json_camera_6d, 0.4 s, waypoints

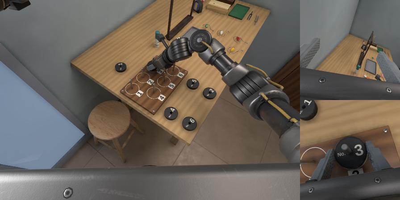R 18 -181 765, -49 6 87, 62 -67 40, 60. L -261 -310 358, 36 -76 54, 93 28 -24, 110. Camera 606, 0 -51 -86
{"right": {"position": [0.018, -0.181, 0.765], "rotation": [-0.607, -0.739, -0.292, 0.623, -0.671, 0.402], "gripper": 0.060}, "left": {"position": [-0.261, -0.310, 0.358], "rotation": [-0.032, -0.588, -0.808, 0.931, 0.277, -0.238], "gripper": 0.110}}

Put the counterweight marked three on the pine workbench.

{"right": {"position": [0.026, -0.227, 0.693], "rotation": [-0.598, -0.748, -0.288, 0.637, -0.662, 0.395], "gripper": 0.048}, "left": {"position": [-0.261, -0.310, 0.358], "rotation": [-0.032, -0.587, -0.809, 0.931, 0.277, -0.238], "gripper": 0.110}}
